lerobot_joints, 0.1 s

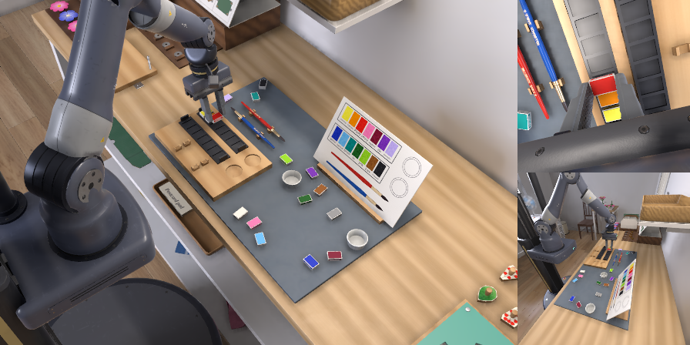R joints -26 46 88 -14 51 125, 476 157 65, 1 -21 -98, -100 -2 0, 29. Torso joints 512. Base. Camera -35 -754 1056, 37 53 -76, 81 -59 -1
{"j1.pos": -26.1, "j2.pos": 46.1, "j3.pos": 88.4, "j4.pos": -14.1, "j5.pos": 51.3, "j6.pos": 124.6, "grip.pos": 26, "t1.pos": 511.9, "forward.pos": 0.0, "left.pos": 0.0, "turn_left.pos": 0.0}

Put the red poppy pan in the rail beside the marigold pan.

{"j1.pos": -26.2, "j2.pos": 46.2, "j3.pos": 88.5, "j4.pos": -13.9, "j5.pos": 51.0, "j6.pos": 124.7, "grip.pos": 21, "t1.pos": 512.0, "forward.pos": 0.0, "left.pos": 0.1, "turn_left.pos": 0.0}
